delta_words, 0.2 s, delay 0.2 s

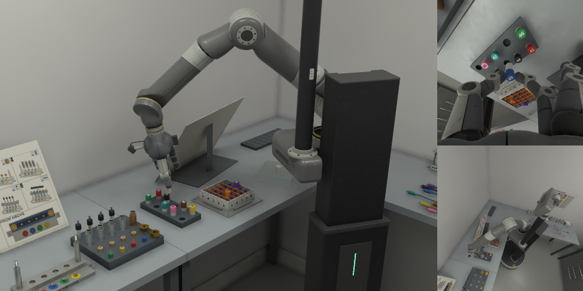R -166 855 1829, 19 98 7, -8 -5 100, 15, tips 0 -20 175, 30 107 171, 0 18 178, -30 102 174. Camera 976, 0 37 93, 100 -1 0

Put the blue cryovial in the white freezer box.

R right 90 up 1 away 26 ccw 16 tipright 1 close 14t500507497i500496502m500489496r500498500
